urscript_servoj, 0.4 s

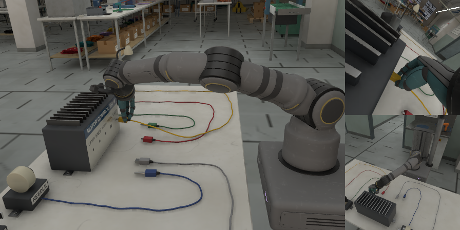R joints 156 -63 120 65 15 60 85, 600 -168 63, 14 -4 -99, -12 -99 2, 9, tips 11 27 105, 17 51 106, 3 47 104. Torso joints 526. Base. Camera 296 739 477, 15 -90 -40, -99 -14 -4
servoj([2.7181, -1.0977, 2.0970, 1.1378, 0.2551, 1.0438, 1.4767])
rq_move(226)
set_thumb([0.011, 0.027, 0.105])
set_index([0.017, 0.051, 0.106])
set_middle([0.003, 0.047, 0.104])
set_torso([0.526])
set_base([0.000, 0.000, 0.0000])

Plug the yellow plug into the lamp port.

servoj([2.7485, -1.1223, 2.1033, 1.0714, 0.2632, 1.0731, 1.4823])
rq_move(255)
set_thumb([0.014, 0.041, 0.099])
set_index([0.017, 0.040, 0.102])
set_middle([0.003, 0.045, 0.103])
